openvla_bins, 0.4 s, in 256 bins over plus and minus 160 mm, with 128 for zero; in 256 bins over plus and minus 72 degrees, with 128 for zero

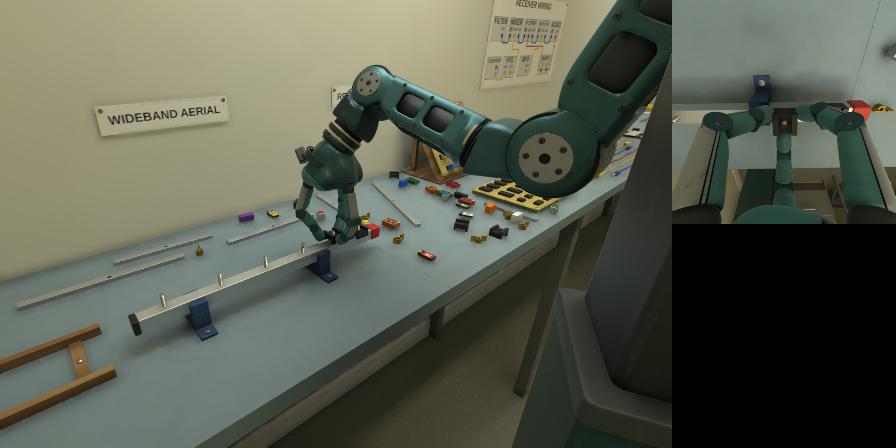R -5 15 657, 0 90 44, 99 -7 13, 28, tips 0 -22 152, 21 12 152, -18 11 151. Base. Camera 368, 0 -90 -44

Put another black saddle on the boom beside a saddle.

129 131 129 128 128 128 22 128 128 128 127 127 128 128 127 129 128 128 128
